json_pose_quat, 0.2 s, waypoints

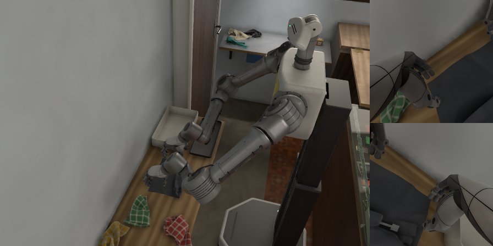R 589 54 45, -1 0 -100, 100 0 -1, 56, tips 13 15 134, 25 87 135, 7 87 135, -11 88 131. L 602 248 44, -1 -1 -100, -100 0 1, 55, tips 13 -15 134, 25 -87 136, 7 -87 135, -11 -87 132. Base. Camera 178 1222 1371, 21 -72 -66, -96 -29 1
{"right": {"position": [0.589, 0.054, 0.045], "rotation": [0.005, -0.707, -0.708, 0.002], "gripper": 0.056, "thumb": [0.013, 0.015, 0.134], "index": [0.025, 0.087, 0.135], "middle": [0.007, 0.087, 0.135], "ring": [-0.011, 0.088, 0.131]}, "left": {"position": [0.602, 0.248, 0.044], "rotation": [0.006, 0.708, -0.706, -0.002], "gripper": 0.055, "thumb": [0.013, -0.015, 0.134], "index": [0.025, -0.087, 0.136], "middle": [0.007, -0.087, 0.135], "ring": [-0.011, -0.087, 0.132]}, "base": [0.000, 0.000, 0.000]}

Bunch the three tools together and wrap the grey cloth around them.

{"right": {"position": [0.590, 0.053, 0.042], "rotation": [0.002, -0.708, -0.707, 0.000], "thumb": [0.012, 0.015, 0.134], "index": [0.025, 0.086, 0.135]}, "left": {"position": [0.605, 0.250, 0.043], "rotation": [0.003, 0.708, -0.707, -0.001], "thumb": [0.012, -0.015, 0.134]}}
